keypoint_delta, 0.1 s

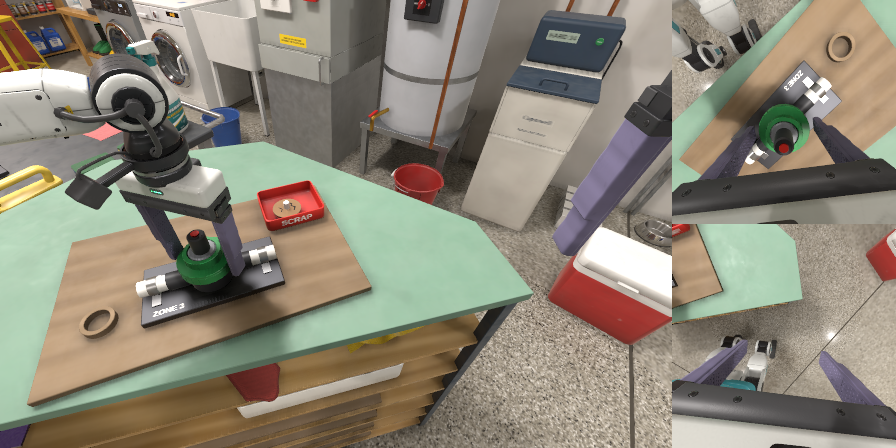R 279 205 186, 0 100 0, 100 0 -7, 128. L -207 385 315, 0 100 0, -96 0 28, 102. Base. Camera 456, 0 70 71, 100 0 0

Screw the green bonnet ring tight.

R500500500 L501500500493499500502501500 B500500500
